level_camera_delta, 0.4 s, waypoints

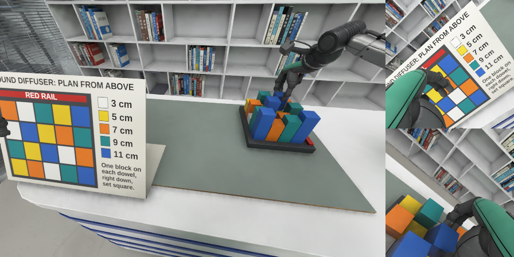R 337 247 484, 0 100 -1, 10 1 100, 37, tips 14 19 124, 24 71 126, 6 70 126, -10 43 56, -22 41 51. L -314 141 122, 1 100 0, -20 0 -98, 62, tips 15 -8 124, 24 -86 125, 6 -86 125, -10 -40 66, -21 -39 60. Base. Head 0 22. Camera 393, 0 66 75, 100 0 0

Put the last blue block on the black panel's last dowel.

R500496500500500500515t500492500i500511500m500511500r500499504l500500502 L500500500t500500500i500500500m500500500r500500500l500500500 B500500500
